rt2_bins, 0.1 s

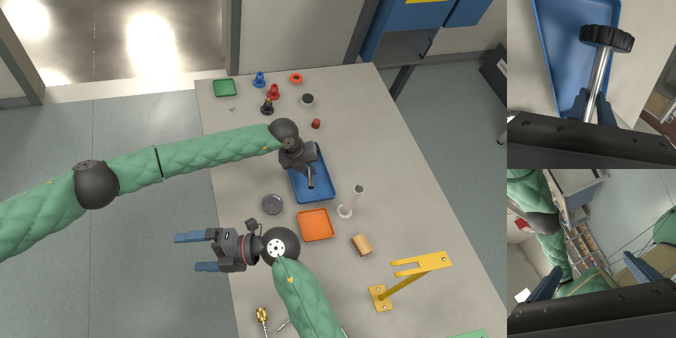R 520 -201 1023, -31 89 -34, -11 -39 -92, 110. L 945 -395 870, 15 -51 -85, 30 -79 53, 19. Camera 297 -382 1837, 51 14 -85, 36 -93 7

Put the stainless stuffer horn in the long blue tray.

0 128 128 128 128 128 128 0 128 128 121 140 121 126 255
